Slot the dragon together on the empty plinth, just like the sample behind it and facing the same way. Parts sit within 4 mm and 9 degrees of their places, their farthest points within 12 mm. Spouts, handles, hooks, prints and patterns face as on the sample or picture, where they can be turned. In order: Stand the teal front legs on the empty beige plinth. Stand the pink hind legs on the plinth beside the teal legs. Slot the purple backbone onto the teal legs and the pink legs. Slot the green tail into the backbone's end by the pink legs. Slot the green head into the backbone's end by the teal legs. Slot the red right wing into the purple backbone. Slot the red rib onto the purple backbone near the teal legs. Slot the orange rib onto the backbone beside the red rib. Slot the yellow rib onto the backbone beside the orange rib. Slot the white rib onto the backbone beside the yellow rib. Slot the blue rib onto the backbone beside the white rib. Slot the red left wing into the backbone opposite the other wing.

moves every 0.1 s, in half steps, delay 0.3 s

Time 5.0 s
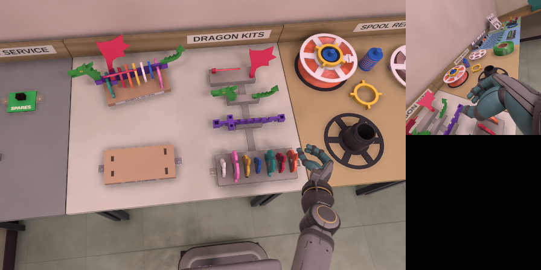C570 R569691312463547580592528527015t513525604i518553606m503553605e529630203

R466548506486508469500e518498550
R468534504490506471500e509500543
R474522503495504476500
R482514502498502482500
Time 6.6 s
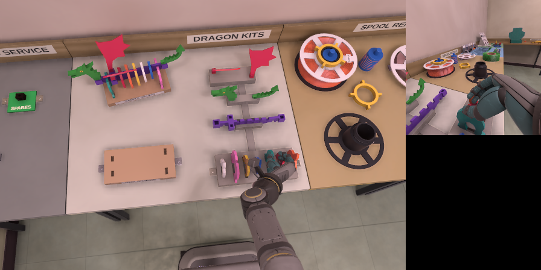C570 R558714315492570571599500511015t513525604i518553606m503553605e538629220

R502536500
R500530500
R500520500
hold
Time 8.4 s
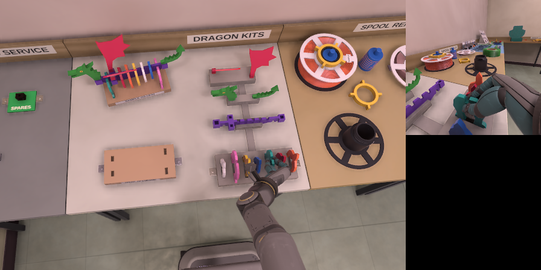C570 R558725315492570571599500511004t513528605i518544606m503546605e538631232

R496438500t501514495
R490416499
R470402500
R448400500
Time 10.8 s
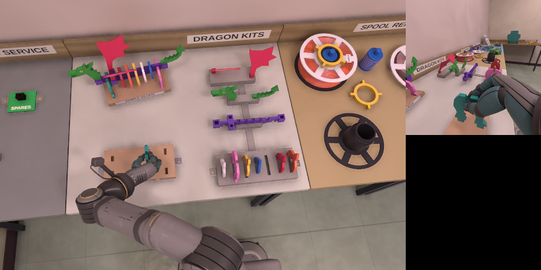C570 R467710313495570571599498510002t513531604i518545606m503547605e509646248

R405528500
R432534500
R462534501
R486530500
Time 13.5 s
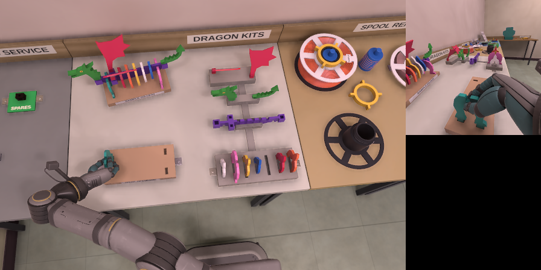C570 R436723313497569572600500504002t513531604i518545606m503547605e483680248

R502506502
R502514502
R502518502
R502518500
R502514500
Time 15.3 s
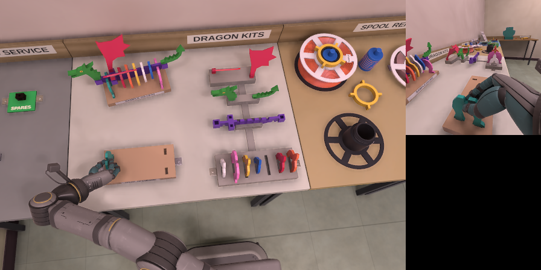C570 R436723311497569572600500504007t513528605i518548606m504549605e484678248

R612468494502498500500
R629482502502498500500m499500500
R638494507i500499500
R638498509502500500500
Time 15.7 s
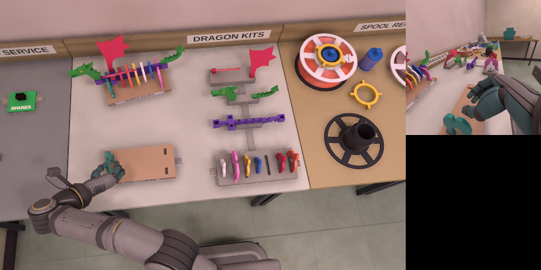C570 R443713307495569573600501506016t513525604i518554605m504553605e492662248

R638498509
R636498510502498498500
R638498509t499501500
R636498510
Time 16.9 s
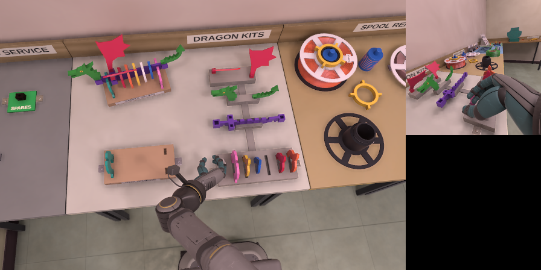C570 R513710311492565575600500510014t512526605i518553606m503553605e531630227

R525554503
R510550503
R502542502
R500536500
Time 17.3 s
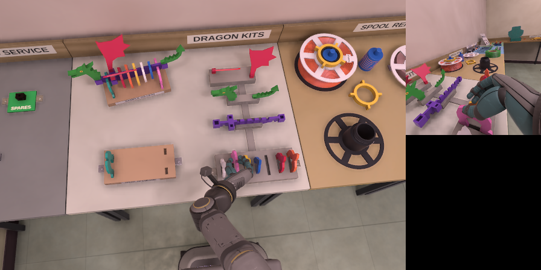C570 R530715311492565576599500511014t512526605i518553606m503553605e534629225

R500524500
hold
hold
hold
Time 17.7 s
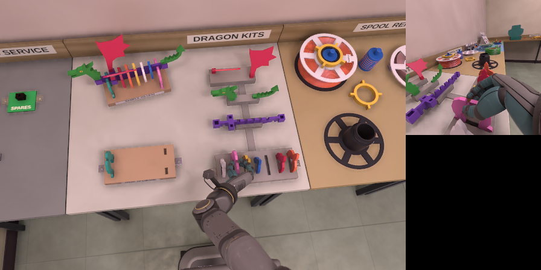C570 R531723312492565576599500511014t512526605i518553606m503553605e532631233

R500500502t500503500i500496500m500498500
R500502502t500506500i500494500m500495500
R500504504i500494500
R500504502t500506500i500494500m500495500
Rt500502500m500495500
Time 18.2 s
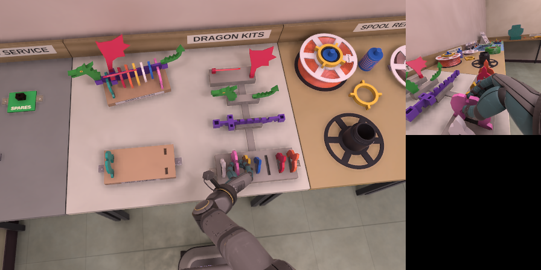C570 R531725312492565576599500511013t512526605i518552606m503552605e532632234

R500502502t500502499i499497499m501500500
Rt501508497i499495498m501499499
R500498502t501514495i499492496m500498498
R500484502t501516494i499490496m500496498
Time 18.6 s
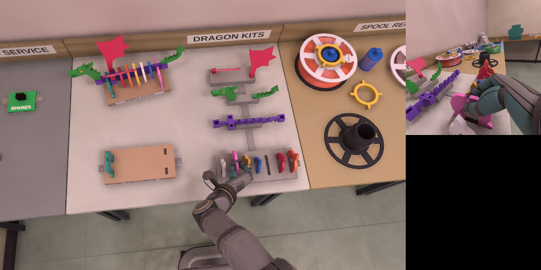C570 R531725312492565576599500511004t513530605i518547606m503547606e531632235

R500466502
R496438500t502514495
R490416501
R470406504
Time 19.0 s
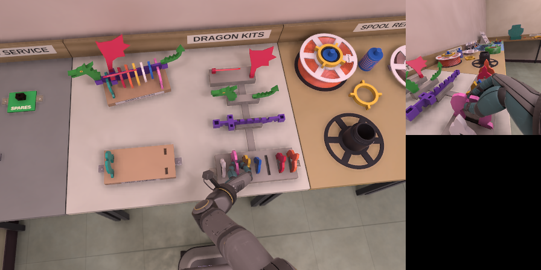C570 R531725312492565576599500511002t512532604i518546606m503547605e531632235

R450410506
R423436509500502498500
R400464510
R385496512
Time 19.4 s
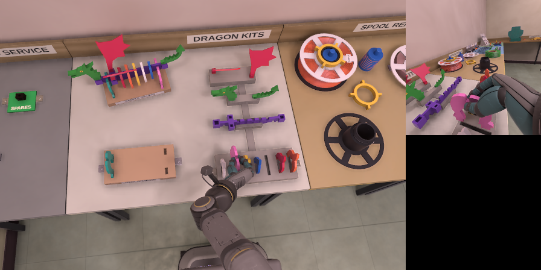C570 R530714312492565576599500511002t512532604i518546606m504547605e534629224

R379518513
R379534513502502500500
R381540515
R383544512
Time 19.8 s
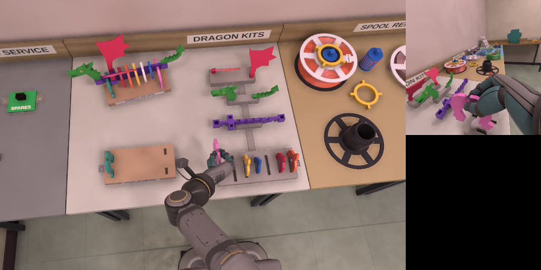C570 R513704314493565576600499510002t512532604i518546606m504547605e532630226

R387544512500500500500
R406548509
R431548509
R462544505
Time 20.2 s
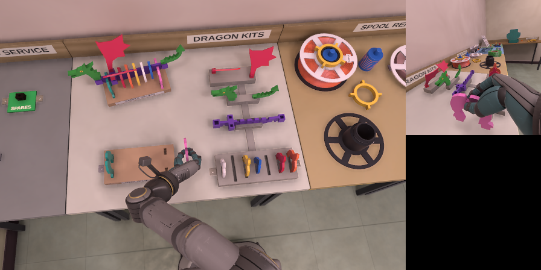C570 R492710316494564576600498509002t512532604i518546606m504547605e521636241

R484536502
R498522500
hold
hold
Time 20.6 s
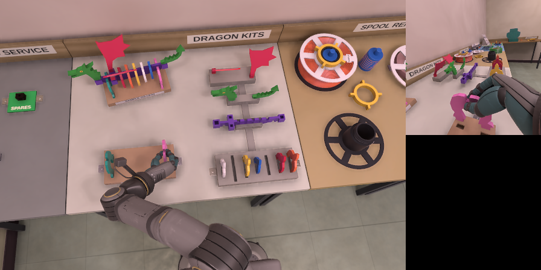C570 R478719317495565576600498508002t512532604i518546606m504547605e511645250

hold
R504500501500502502500
R504502501500504504500
R502506502501506506500
R502508500
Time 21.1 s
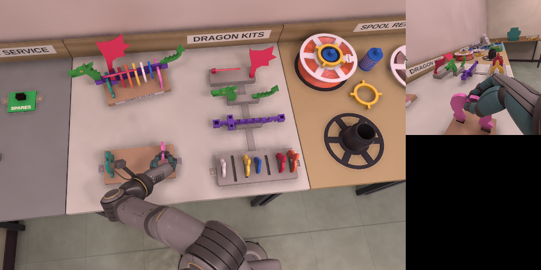C570 R477721317494564576600498509002t512532604i518546606m504547605e510647250

R502510500
R502508500
R502506502
hold
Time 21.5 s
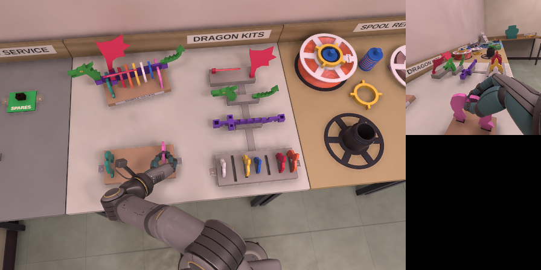C570 R477722317495564577600501506002t512532604i518546606m504547605e510647251

hold
R502508502
R500514502
R500516500
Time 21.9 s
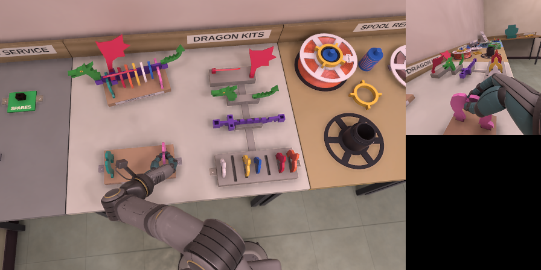C570 R477723317495564577600501506002t513532604i518546606m504547605e509648251

R500518500
R502514502
hold
hold
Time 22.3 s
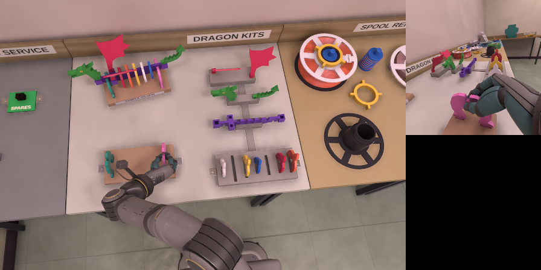C570 R477725317495564577600501506002t513532604i518546606m504547605e509648252

R502502502t500510496i500493497
Rt500503499i500498499m500499499
R502498500t500499500i500501500m500501500
R502494498t500499500i499501500m500502500
R503480492t500498500i499502500m500502500
R504464483t500498500i500502500m500502500
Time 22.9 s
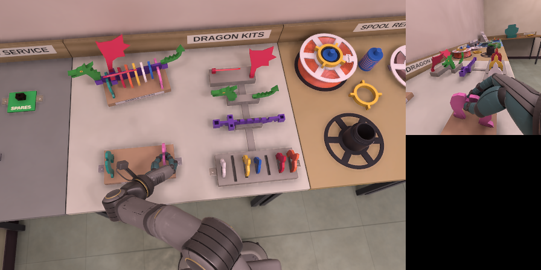C570 R477726317495564577600501506003t513531604i518547606m504547605e509649252

R507452479494492499500t500495500i500507500m500505500
R509448479486486500500t500496500i500505500m500504500
R516452486478476499500
R524460495474472499500
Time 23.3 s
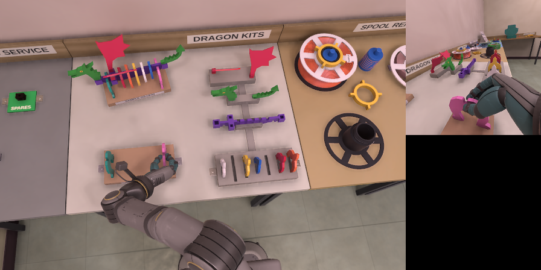C570 R477722315495564577600501506008t513529605i517549606m504550605e510647251

R533470506470466502500
R542478517470464504500
R558488527472462505500
R569496538477462507500
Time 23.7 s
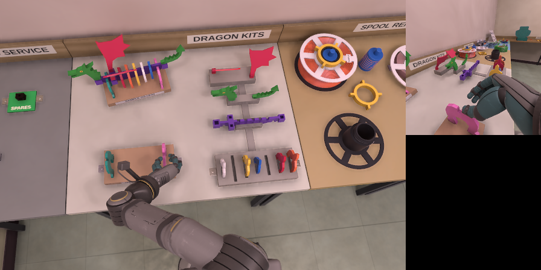C570 R480715313485573566598502520016t513525605i517554606m504554605e517639244

R578504545481460508500
R581508551487460512500
R581512553494458513500
R581512553500456514500
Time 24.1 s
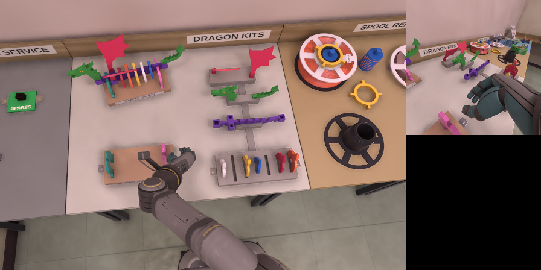C570 R489713317469582548591510541016t513525605i517554606m504554605e528633236

R581512551508456513500
R579512549514458514500
R572514542514462512500e514506518
R565514538516464512500e503508528
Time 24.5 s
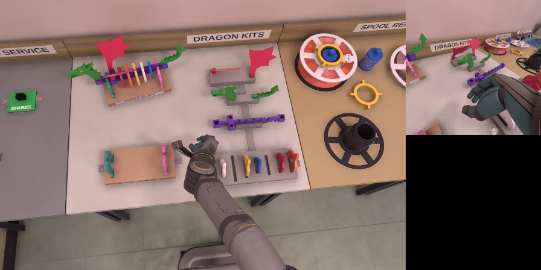C570 R502715325452581535576518562016t513525605i517554606m504554605e534631232

R563510541517464510500e505512538
R568508544521462509500e516518550
R572510546521460507500e530526561
R572512548519460508500e539534568
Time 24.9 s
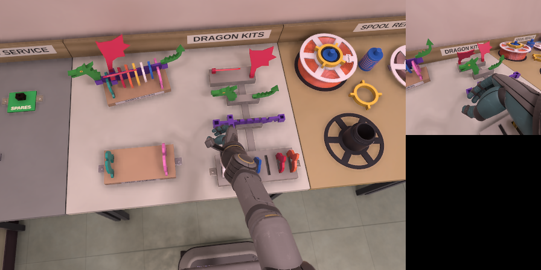C570 R513717332440575529561518578016t513525605i517554606m504554605e537632235

R572512548517460506500
R575512549515458506500
R577516549515458504500
R579522551511456505500
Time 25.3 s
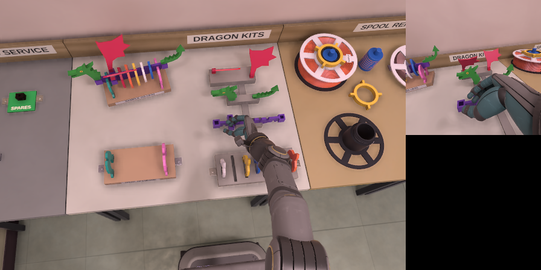C570 R526719340430568522537509593016t513525605i517554606m504554605e541636245

R568530546508456503500
R553538538504456501500
R533544524504462500500
R516544512502474500500
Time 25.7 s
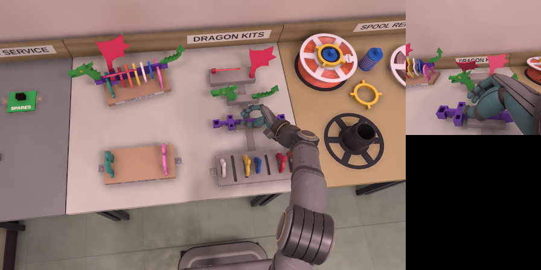C570 R539722349424564507511502599016t513525605i517554606m504554605e550646258

R504542503
R500538500
R500528500
R500514502500500500500
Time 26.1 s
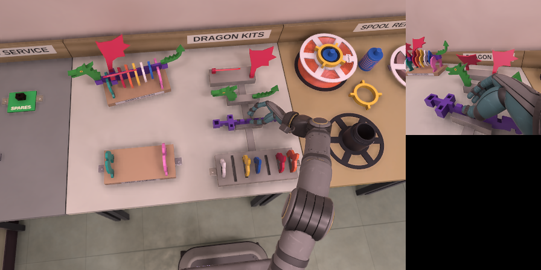C570 R545730352424564492490500599016t513525605i517554606m504554605e557661269

hold
R500500500
hold
hold
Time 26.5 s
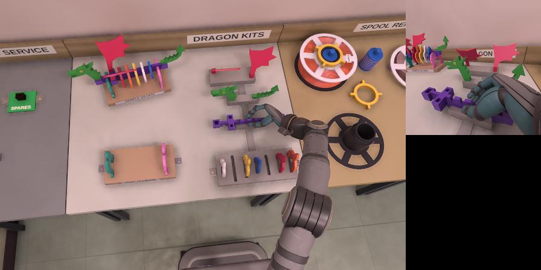C570 R545735352424564492489500599016t513525605i517554606m504554605e558664270

hold
hold
R498498500
hold
hold
R500500500
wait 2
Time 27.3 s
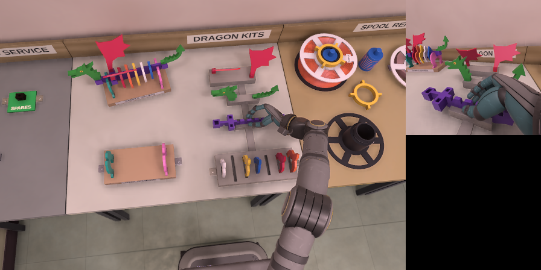C570 R545735352424564492489500599016t513525605i517554606m504554605e558664270

R500500500t500504500i500495499m500497500
R500502500t500506500i500493499m500496500
R500504498i500494500m500496500
Rt500505500i500496500m500495500
Rt500505500i500495500m500495500
R500500500t499500500i500500499m500495500
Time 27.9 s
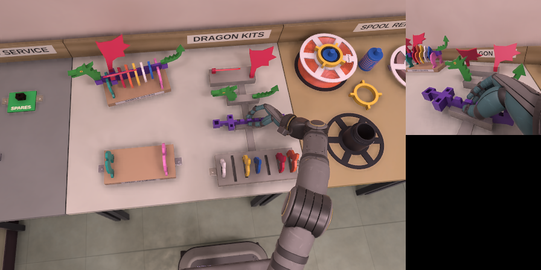C570 R545735352424564492489500599010t513528605i517550605m504552605e558664271

Rt500503499i500497499m500500499
R500498500t500509497i500494498m500499499
R500484500t501514495i500491497m500497498
R498466500t501515494i499491496m500496498
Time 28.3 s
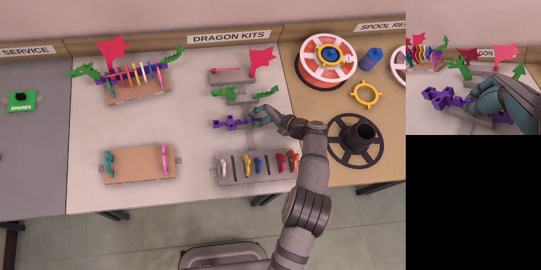C570 R545735352424564492489500599004t513531605i518547606m503548606e558664271

R490444497i499490496m500495498
R477430491
R451430480502500500500
R424440469
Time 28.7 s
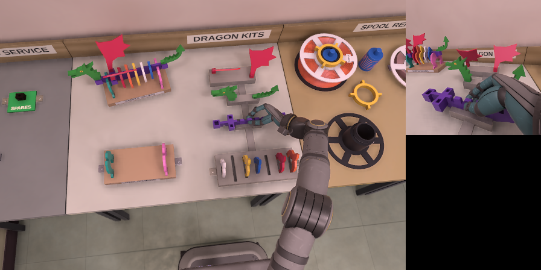C570 R545733352424564492489500599002t513532604i518547605m503548605e558663270

R398458460
R388470455
R383478452500500502500
R383480452e454454455
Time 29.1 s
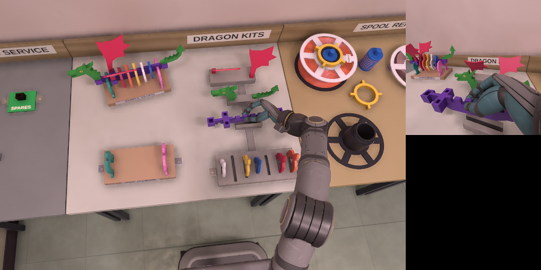C570 R540723350424565492490500599002t513532604i518547605m503548605e553653265

R381480452
R381480452500500500500
R381480452
R383480452
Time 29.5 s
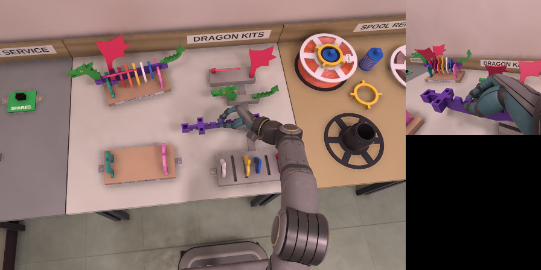C570 R518717341424564493490499599002t513532604i518547605m503548605e546644257

R382480454500500500500
R382480454
R384480454502502500500
R384482454
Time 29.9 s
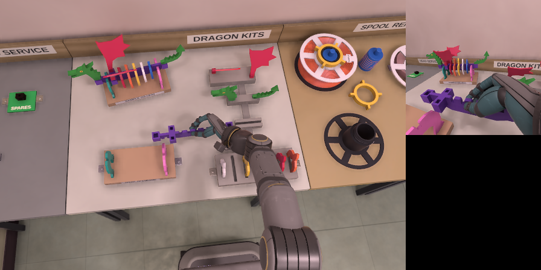C570 R497714333424564493490499600002t513532604i518547605m503548605e539638249

R386484454
R390488455
R411500463
R436512474
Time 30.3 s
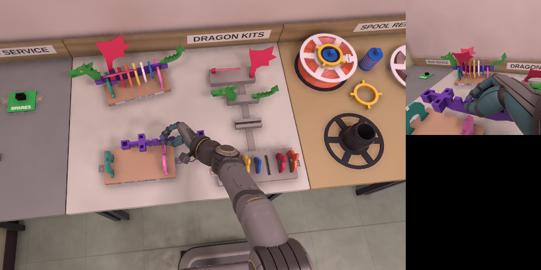C570 R476711325424565494491498600002t513532604i518547605m503548605e534635243

R466524486
R485526496t502513495
R498518500
R502508502
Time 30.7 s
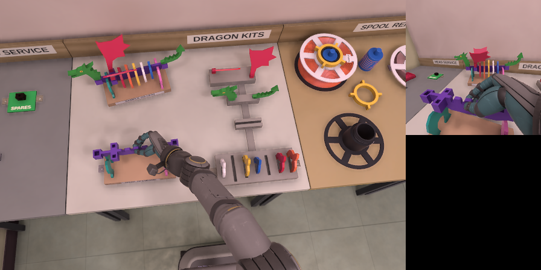C570 R459710318424565494491498600002t513532604i518547605m503548605e530634241

hold
R502500502500502500500
hold
hold
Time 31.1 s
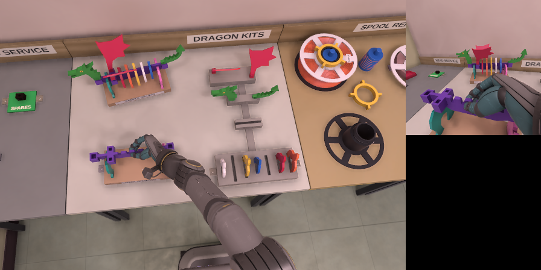C570 R457714317424565494491498600002t513532604i518547605m503547605e528636243

R502498500
hold
R502500500500500504500
R502502500499502506500
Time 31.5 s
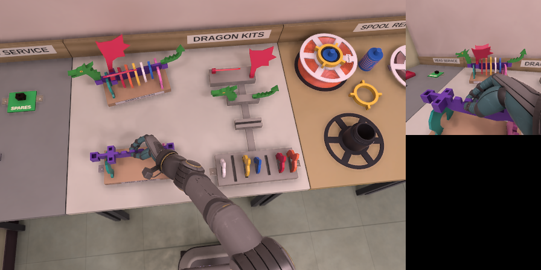C570 R457714317424565495492498600002t513532604i518546605m503547605e528636243

R502504500499502508500
R502504498499504506500
R503508496499502504500
R503512496
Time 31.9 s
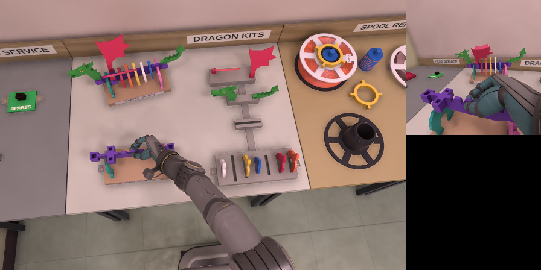C570 R457714317423563495493498600002t513532604i518546605m503547605e528636243

R503516496
R501518496
R501518494
R501518496
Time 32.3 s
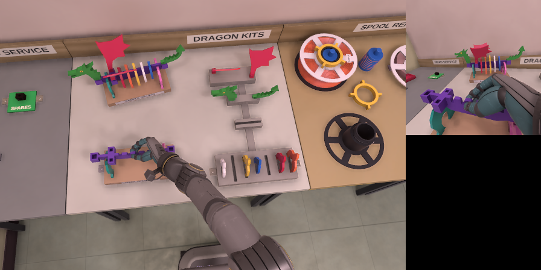C570 R457715317421561496494499600002t513532604i518546605m503547605e527636244

R503520496500500500500
R502518498
R502520500
R504520503
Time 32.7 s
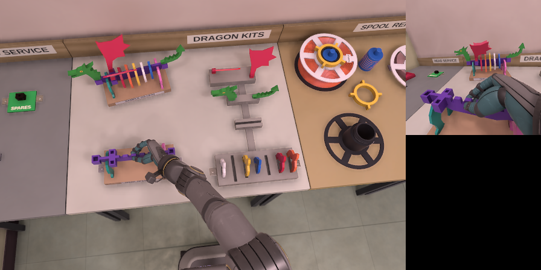C570 R457719316421561496494499600002t513532604i518547605m503547605e526637245

R504516503
hold
hold
Rt499510497i499492497
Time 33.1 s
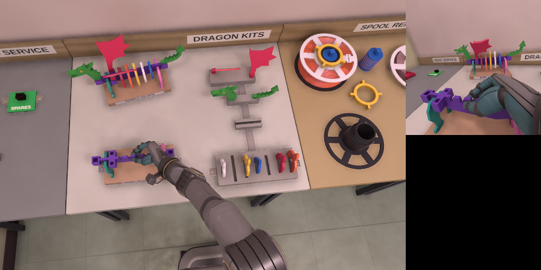C570 R457722316421561496494499600002t515532604i518547606m503548605e525638246

R500500500t500503499i500497499m500499499
R500498500t500499500i500501500m500501500
R500494500t500499500m500502500
R500478500t500498500i500502500m500502500
R502462502500500498500t500498500i500502500m500502500
R515450510501500494500t500495500i500507500m500505500
R533452522501500488500t499494500m500505500
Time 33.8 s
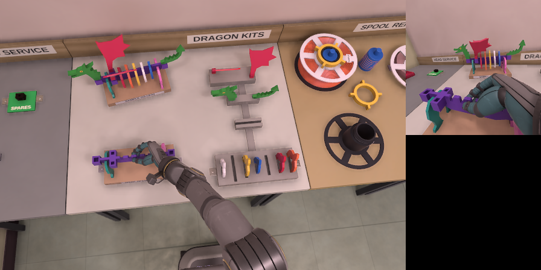C570 R457722316421561496494499600005t515531605i518548606m503549605e525638247

R561464539502500482500t498495500
R585480556501500478500i500501500
R601492564501498478500
R607496569501498476500
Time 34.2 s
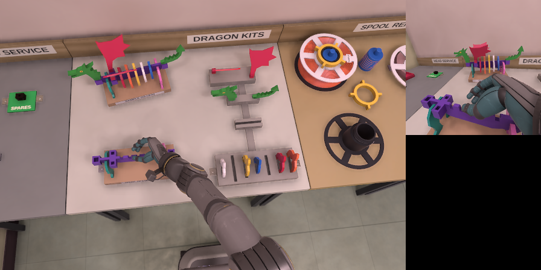C570 R459715317423564496493499600014t515526605i518554606m503553605e528635243

R609498569503498475500t499500500
R609498569503498475500
R609498569501500476500
R609498569501500476500
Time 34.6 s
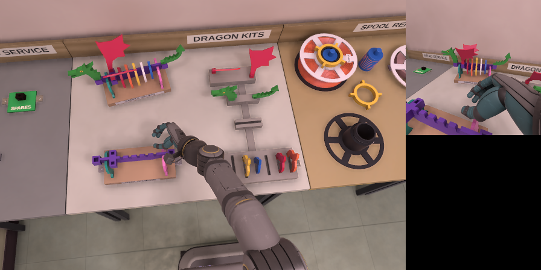C570 R475713327432573496493499600018t514524605i518555606m503555605e533635243

R607498569501500474500
R607498567503498473500
R607498569503498475500
R609498567503498475500
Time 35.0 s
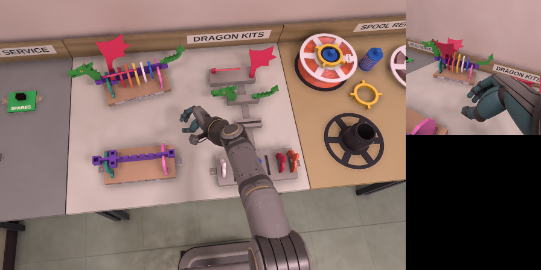C570 R494712339443582496492499600018t513524605i518555606m503555605e535637248

R609498569503500475500
R607498567503500475500
R607498569501500476500
R607500567501500476500
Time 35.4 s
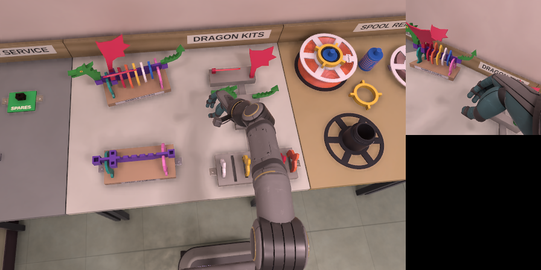C570 R511712350455589497491499600018t513524605i518555606m503555605e537642255

R605508568503500473500
R601520564503498473500
R583544556503498471500
R566564544503498473500
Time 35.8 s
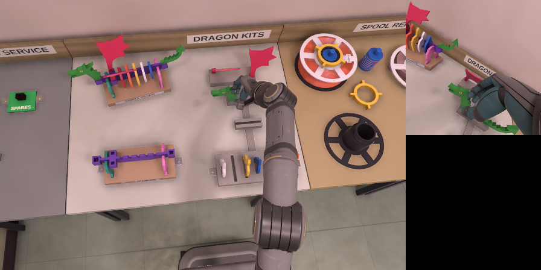C570 R533712364470595497490500599018t513524605i518555606m503555605e539650264

R538572528503500477500
R520568514504500483500
R507558505503500490500
R502550502
